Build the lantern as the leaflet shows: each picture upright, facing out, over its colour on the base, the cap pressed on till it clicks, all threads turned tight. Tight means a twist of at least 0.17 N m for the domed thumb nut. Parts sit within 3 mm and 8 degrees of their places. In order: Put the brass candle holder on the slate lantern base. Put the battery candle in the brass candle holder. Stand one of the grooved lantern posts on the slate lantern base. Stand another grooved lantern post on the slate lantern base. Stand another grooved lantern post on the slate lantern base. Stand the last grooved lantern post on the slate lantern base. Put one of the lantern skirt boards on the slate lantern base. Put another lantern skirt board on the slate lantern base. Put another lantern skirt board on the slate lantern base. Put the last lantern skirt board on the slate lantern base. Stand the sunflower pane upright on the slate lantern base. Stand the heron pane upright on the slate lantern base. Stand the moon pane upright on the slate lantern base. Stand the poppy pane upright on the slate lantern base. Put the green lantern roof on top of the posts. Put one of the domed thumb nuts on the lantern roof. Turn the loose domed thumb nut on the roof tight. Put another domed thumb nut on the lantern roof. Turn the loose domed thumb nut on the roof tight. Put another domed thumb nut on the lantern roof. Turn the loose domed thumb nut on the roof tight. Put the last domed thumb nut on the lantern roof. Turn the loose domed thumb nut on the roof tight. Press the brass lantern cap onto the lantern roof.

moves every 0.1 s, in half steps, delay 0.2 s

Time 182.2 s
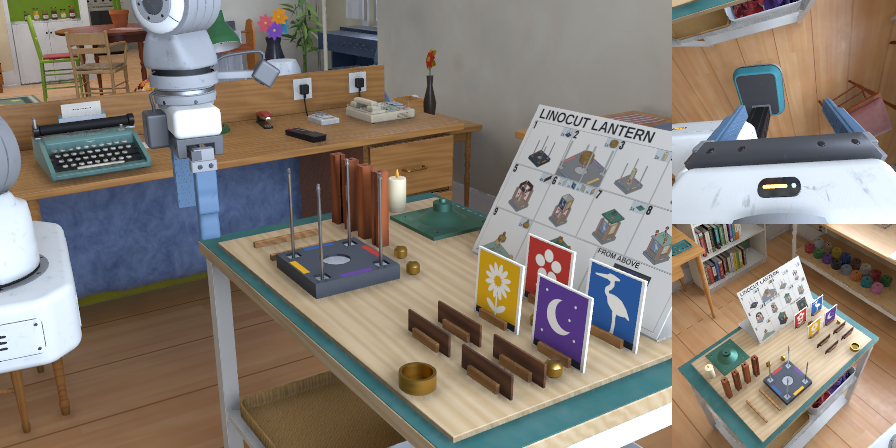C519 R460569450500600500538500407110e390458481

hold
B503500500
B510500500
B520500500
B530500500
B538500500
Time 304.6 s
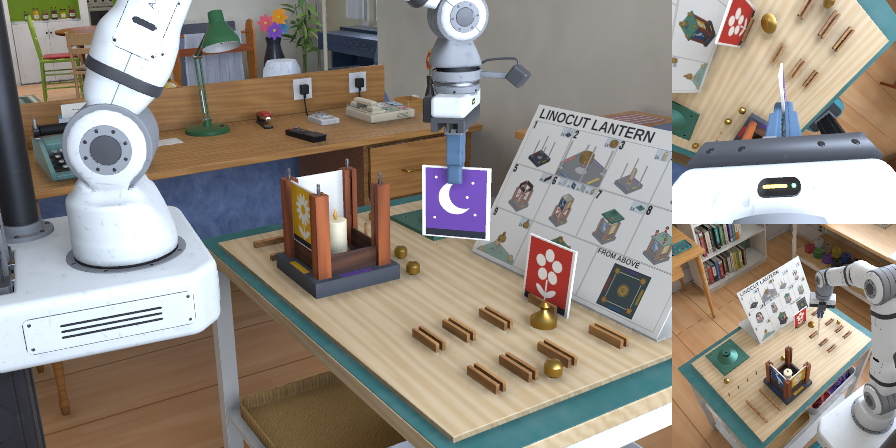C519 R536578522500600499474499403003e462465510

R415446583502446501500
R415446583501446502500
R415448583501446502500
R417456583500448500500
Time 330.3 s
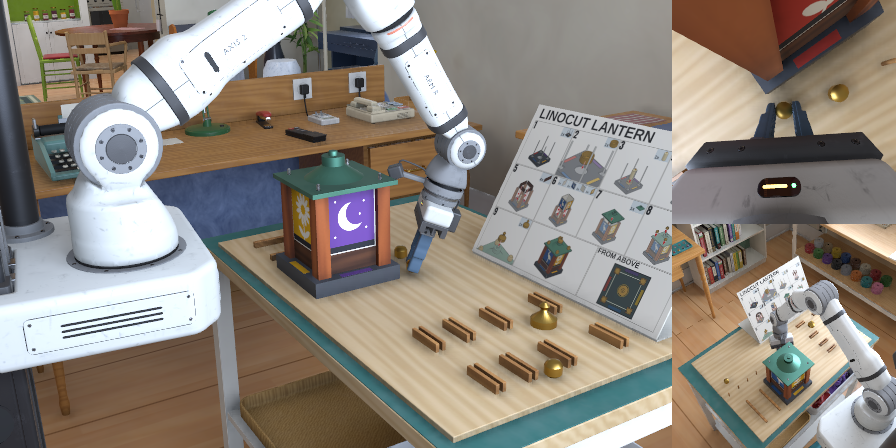C519 R529632565465594500502500600023e499503540

R499374498
R498366499500502500500
R496366499500506500500
R491372498499516498500
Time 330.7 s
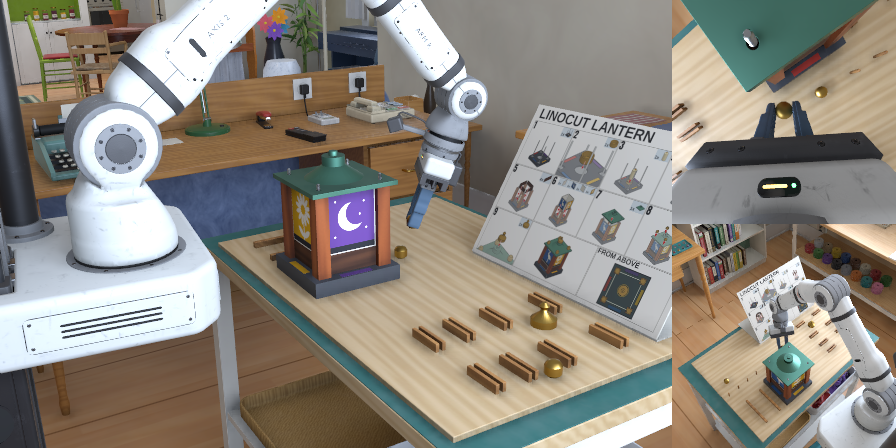C519 R529609565466594500502500600023e491491536

R482404497499538496500
R472438495498558494500
R468464496499568496500
R468472496499570498500
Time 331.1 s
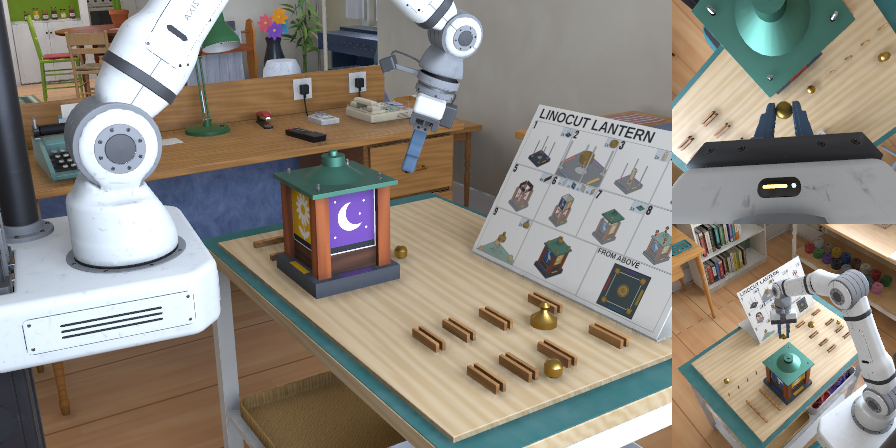C519 R526587565469595506521500598023e478477530

R467474494500570500500
R467476494502568501500
R470486496505564503500
R474502497505558505500
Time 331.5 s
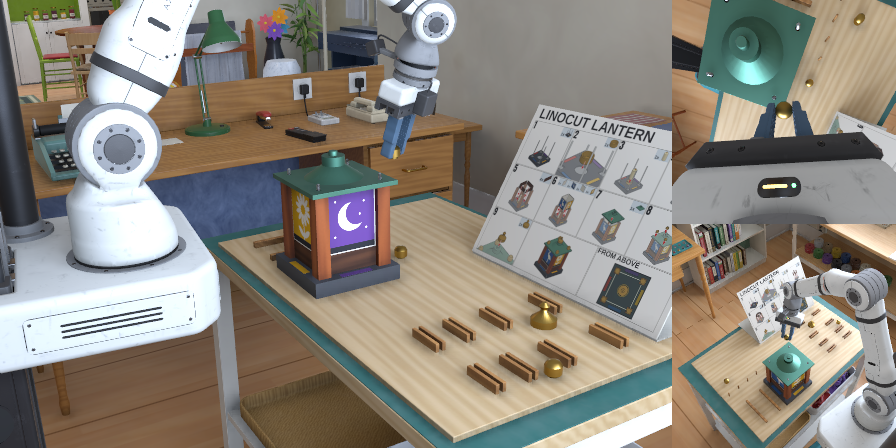C519 R520581564477595520565500576023e467469523

R482522497504538505500
R491534498501518502500
R498526499500506500500
R500510500
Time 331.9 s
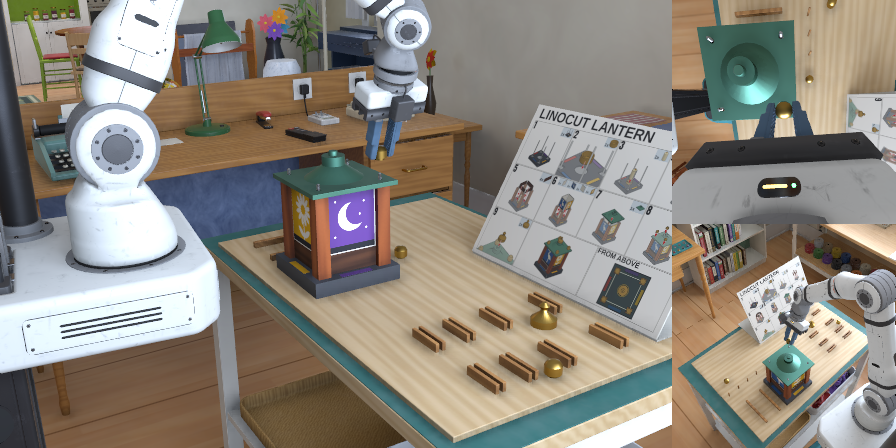C519 R515582563483594529587501549023e460465519

hold
hold
R500510500
R500520500501500502500
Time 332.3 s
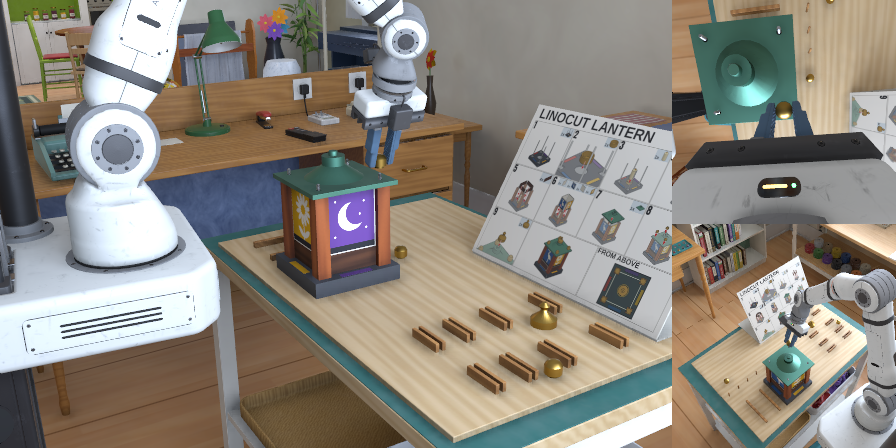C519 R515585563484594529588500547023e461466519

R500522500
R500518500
R498510499
R500504500
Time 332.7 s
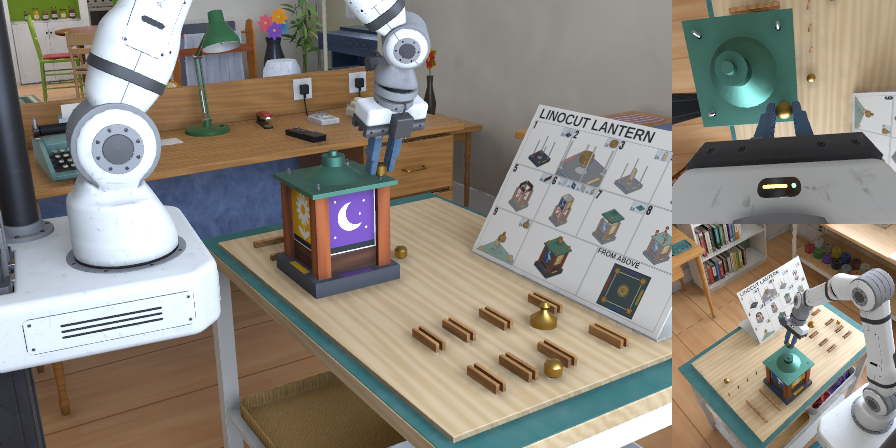C519 R515588563483594530588501547023e464467520

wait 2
R500500500500500500510
R500498500499494498508
R500500500496466487500
R499500498495434472500
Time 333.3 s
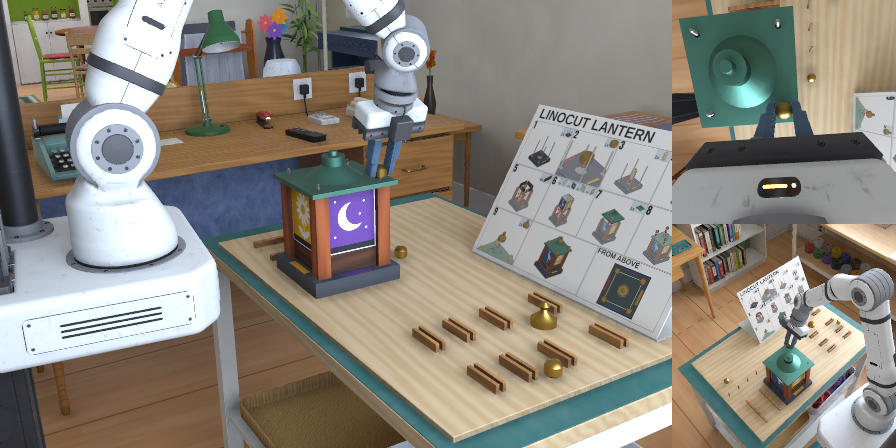C519 R515589563483594530588501548023e464467521

R499502498491416467500
R499502498490412470500
R502500499487412475500
R502500499485412477500
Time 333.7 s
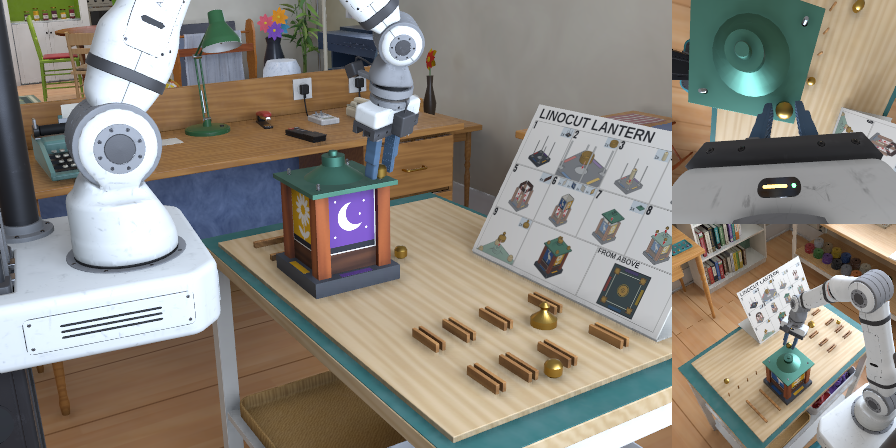C519 R515589563488597521563491578031e462467522

R502500499484410480500
R499500498483416484482
R499500498487446491500
R500500500
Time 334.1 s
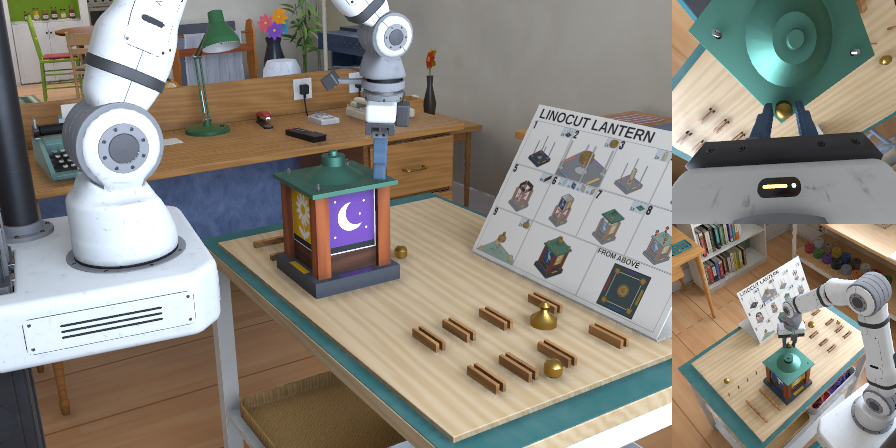C519 R515590562497600504494496600031e459466526

hold
hold
hold
hold
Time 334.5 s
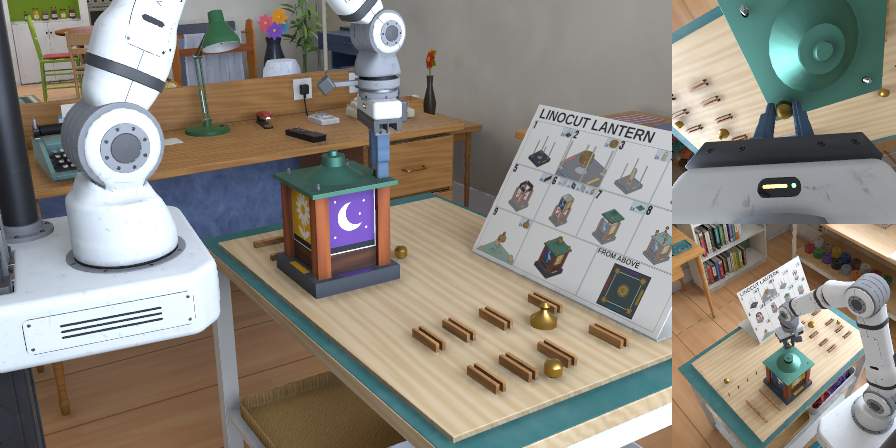C519 R515590562499600499478501598024e459466526

hold
R500502500500548500500
R502502499500596500500
R502504499500620500500
R502504499500622500500
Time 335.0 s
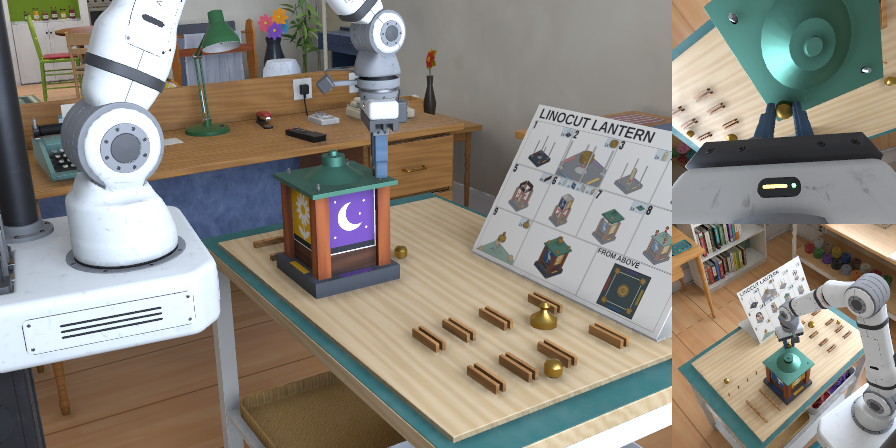C519 R515590562499600499499501600024e459466526

R502504499500622500500
R502504499500622500500
R502504499500622500500
R502504499500622500500
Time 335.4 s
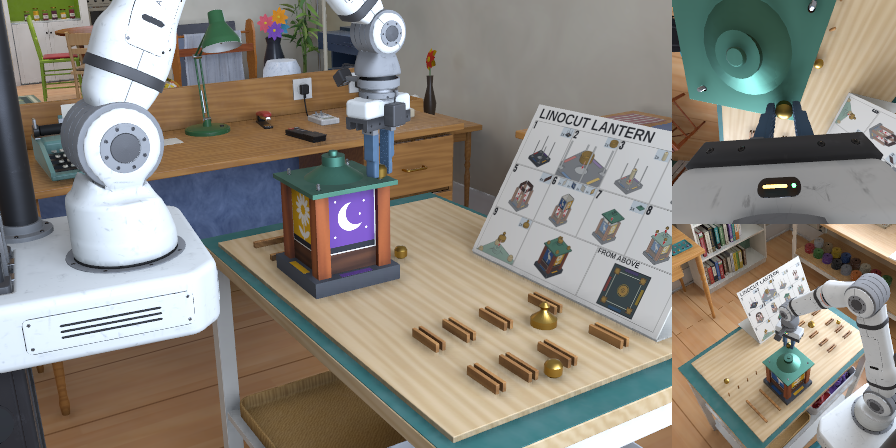C519 R515590562499600500575501566024e459466526

R502504499500622500500
R500504500500624500500
R500504500500624500500
R500504500500622500500
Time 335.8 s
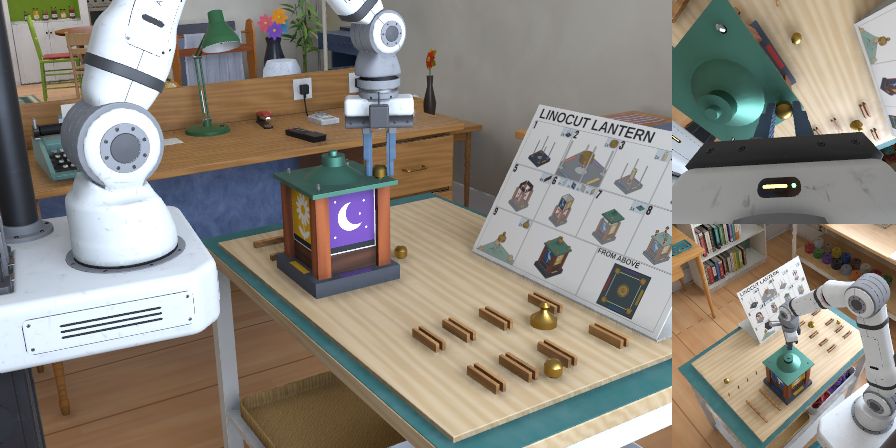C519 R515590562499600500599500485024e459466526

R500504500500622500500
R500504500500622500500
R500504500500622500500
R500504500500622500500
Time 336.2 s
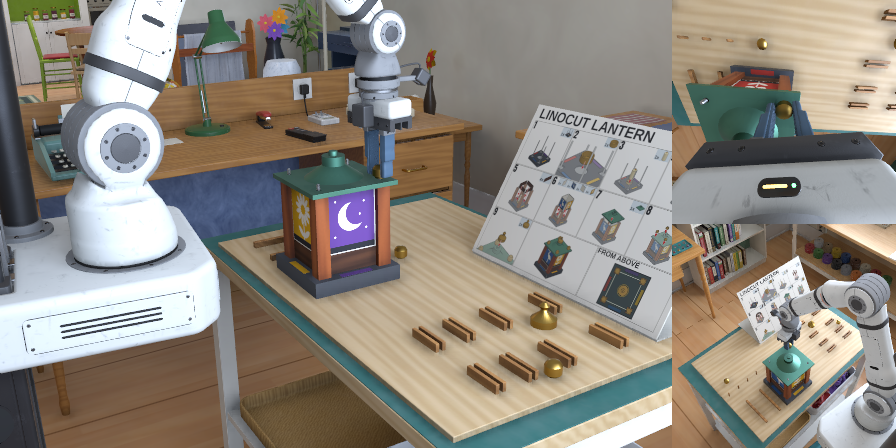C519 R515590562500600500552500415024e459466526

R500504500500624500500
R500504500500624500500
R500504500500622500500
R500504500500622500500
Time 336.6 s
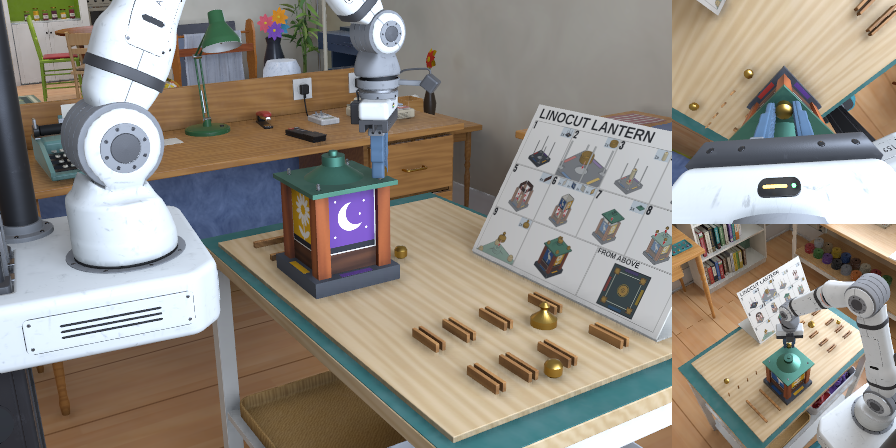C519 R515590562500600500458500409024e459466526

R500504500500622500500
R500504500500622500500
R500504500500622500500
R500504500500622500500
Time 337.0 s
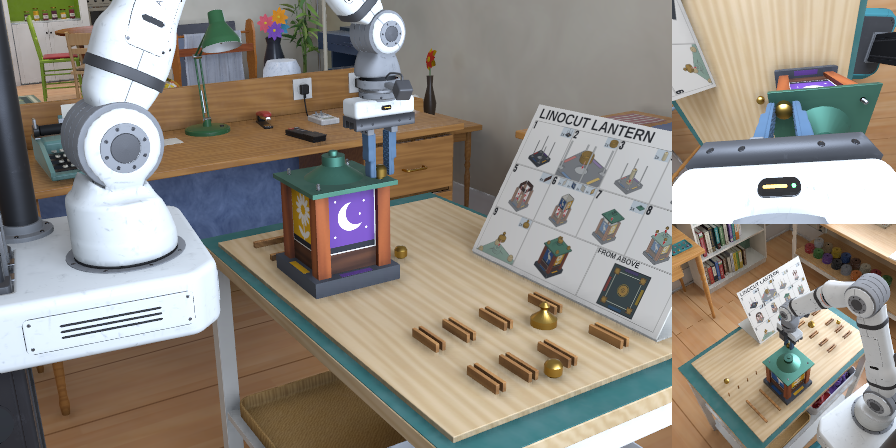C519 R515590562500600499404500473024e459466526

R500504500500622500500
R500504500500616500500
R500504500500576500500
hold
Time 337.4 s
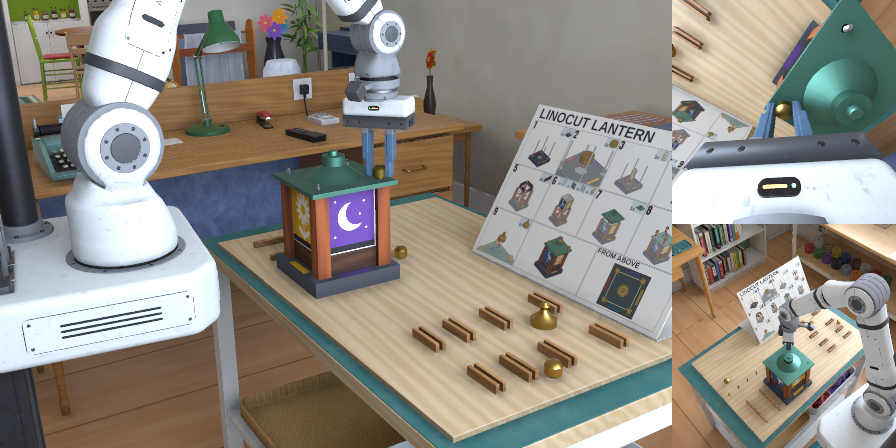C519 R515590562500600499411500546024e459466526

hold
hold
R500502500500500500510
R500502500500492500507
R500502500500452500500
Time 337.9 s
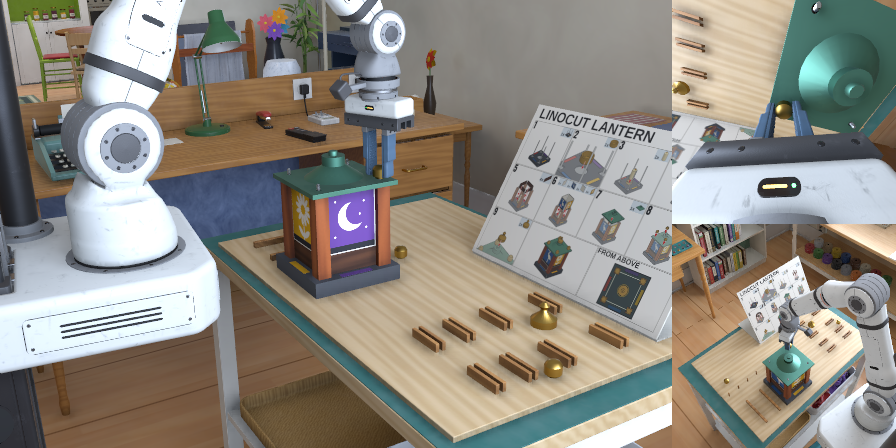C519 R515590562500600499424500565024e459466527

R500500500500406500500
R500498500500380500500
R500498500500376500500
R500500500500376500500
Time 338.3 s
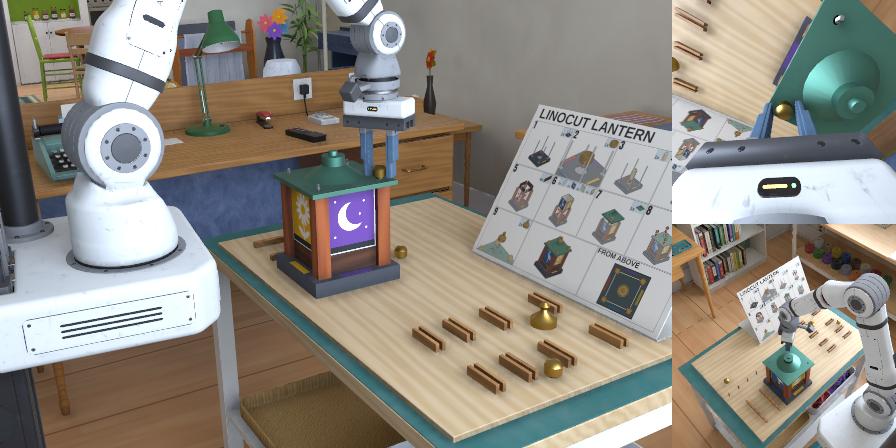C519 R515590562500600499407500537031e459467527

R500500500500376500500
R500500500500376500500
R500500500500376500500
R500500500500376500500
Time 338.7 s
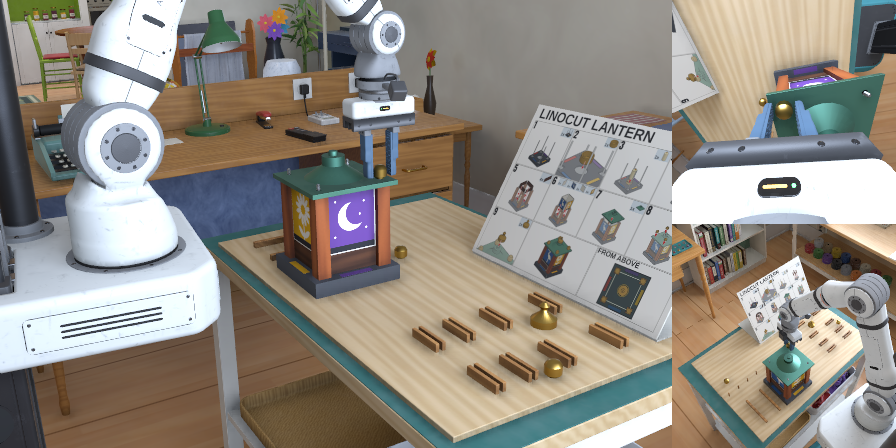C519 R515590562500600499413500451031e459466527

R500500500500376500500
R500500500500376500500
R500500500500376500500
R500498500500376500500
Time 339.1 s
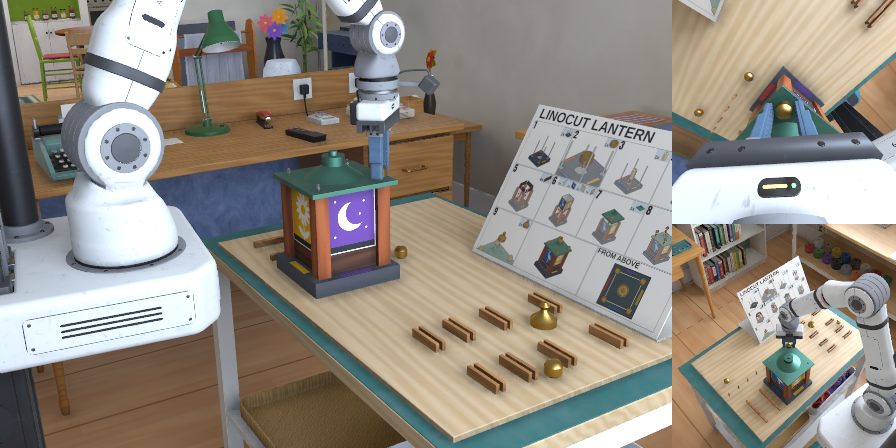C519 R515590562500600500482500402031e459466526

R500498500498374501500
R500500500498374501500
R500500500500376500500
R500500500500376500500
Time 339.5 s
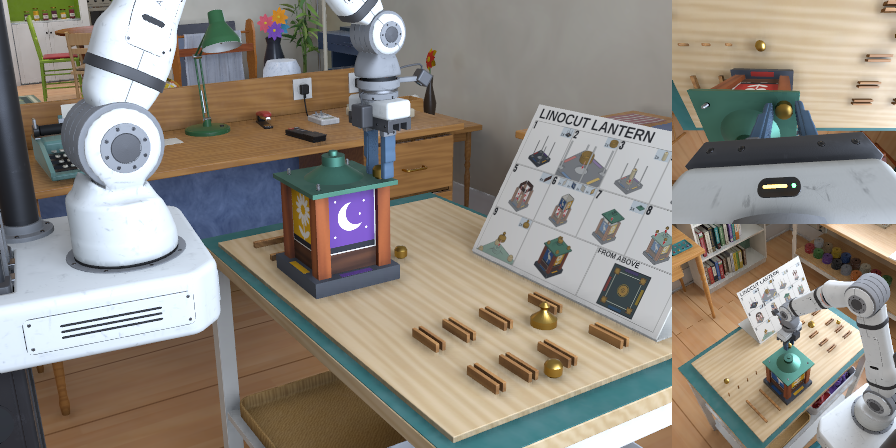C519 R515590562500600500574500432031e459466527

R499500498500376500500
R500500500500376500500
R500500500500376500500
R500500500500376500500
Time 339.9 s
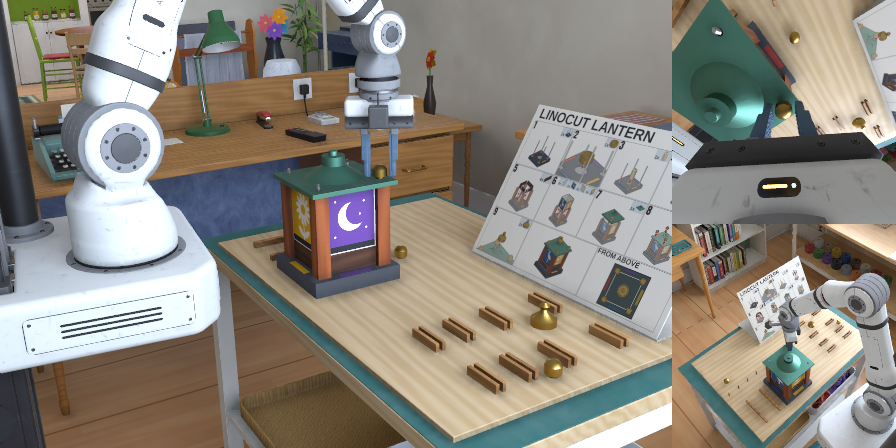C519 R515590562500600500600500503031e459466527

R498500499500384500482
R500500500500424500500
hold
hold
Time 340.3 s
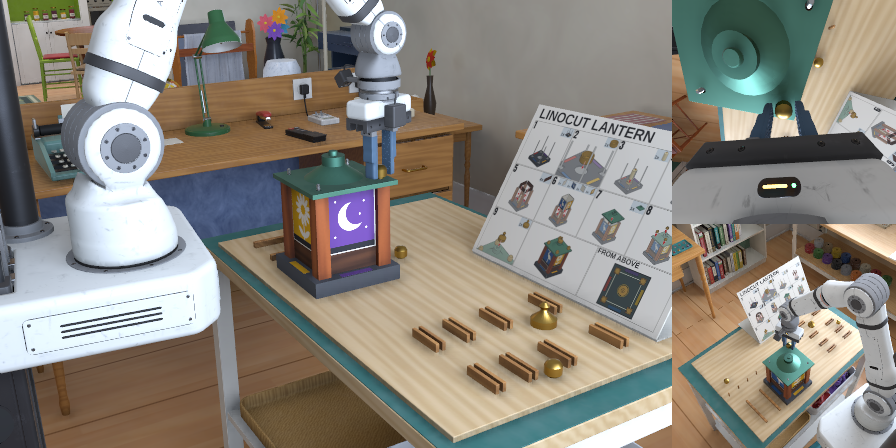C519 R515590562499600500562501578031e459467527

hold
hold
R500500500500508500500
R500500500500548500500
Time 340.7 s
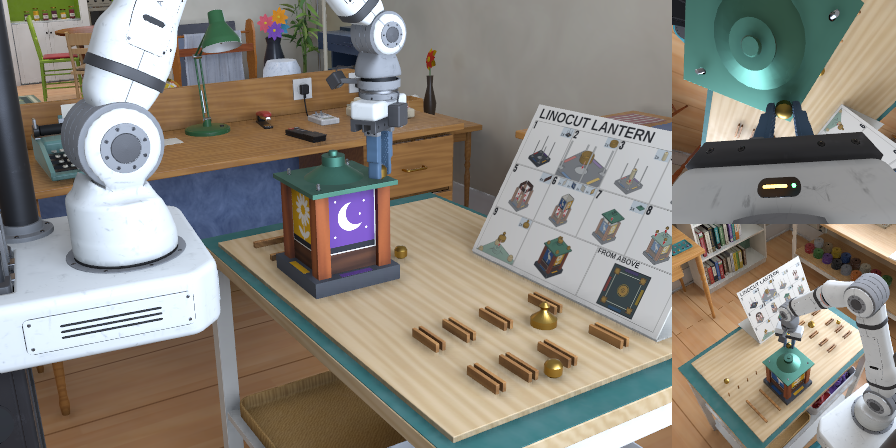C519 R515590562499600499552501586024e459467527

R500500500500594500500
R500500500500620500500
R500500500500624500500
R500500500500624500500
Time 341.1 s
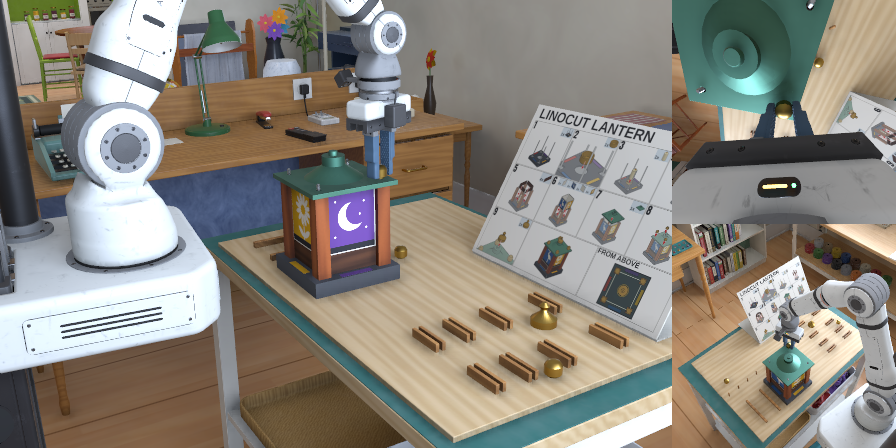C519 R515590562499600500583501556023e459467527

R500500500500624500500
R500500500500624500500
R500500500500624500500
R500500500500624500500
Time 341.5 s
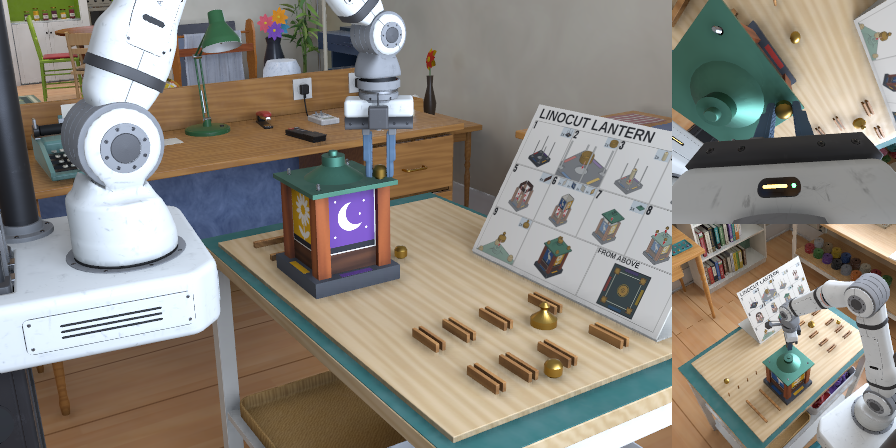C519 R515590562499600500598501481023e459466526

R500500500500624500500
R502500499500624500500
R502500499500626500500
R502500499500626500500
